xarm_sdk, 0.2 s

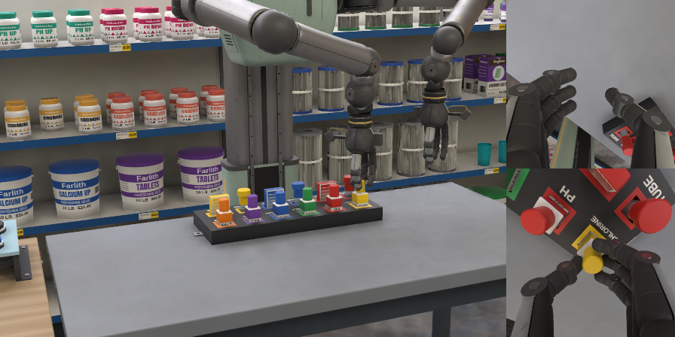R 304 124 98, 1 1 -100, -73 68 0, 18, tips 0 -16 145, 23 11 145, 0 20 147, -23 11 145. L 278 354 140, 1 0 -100, 71 -71 1, 36, tips 0 28 145, 23 -26 147, 0 -26 147, -23 -25 147. Base. Camera 1908 -711 608, -92 31 -25, 33 94 -3
right.set_servo_cartesian([304.0, 124.1, 98.2, -179.9, 0.6, -133.0])
right.set_gripper_position(121)
right.move_thumb(0.0, -16.1, 144.6)
right.move_index(23.0, 10.9, 144.6)
right.move_middle(0.0, 19.6, 147.4)
right.move_ring(-23.0, 10.7, 144.6)
left.set_servo_cartesian([278.1, 354.1, 139.8, 179.6, -0.2, 45.1])
left.set_gripper_position(241)
left.move_thumb(0.0, 27.6, 144.8)
left.move_index(23.0, -25.6, 146.8)
left.move_middle(0.0, -25.8, 146.6)
left.move_ring(-23.0, -24.9, 146.7)
base.move(0.0, 0.0, 0.0)

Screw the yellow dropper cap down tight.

right.set_servo_cartesian([303.6, 124.0, 99.0, -180.1, 0.2, -162.0])
right.set_gripper_position(23)
right.move_thumb(0.0, -8.1, 141.6)
right.move_index(23.0, 10.3, 144.5)
right.move_middle(0.0, 6.2, 142.6)
right.move_ring(-23.0, 10.2, 144.5)
left.set_servo_cartesian([277.9, 354.2, 139.6, 179.6, -0.2, 45.1])
left.set_gripper_position(239)
left.move_thumb(0.0, 28.0, 144.7)
left.move_index(23.0, -25.3, 146.4)
left.move_middle(0.0, -26.0, 146.4)
left.move_ring(-23.0, -25.0, 146.4)
